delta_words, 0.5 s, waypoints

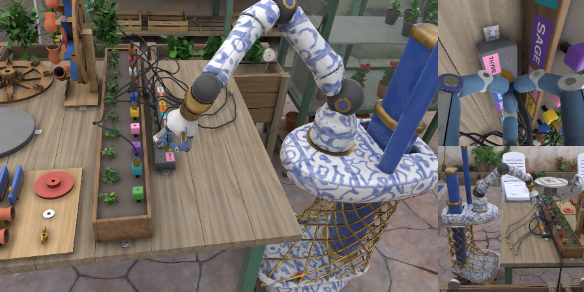R -90 714 870, -41 90 17, -81 -44 38, 8, tips 0 -12 131, 11 6 132, -10 5 131. Base. Camera 805, 6 63 77, 100 -9 0

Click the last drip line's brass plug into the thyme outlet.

R left 12 down 9 away 3 tipaway 1 ccw 1 tipleft 1 close 8t500506496i489494492m510496493 B500500500
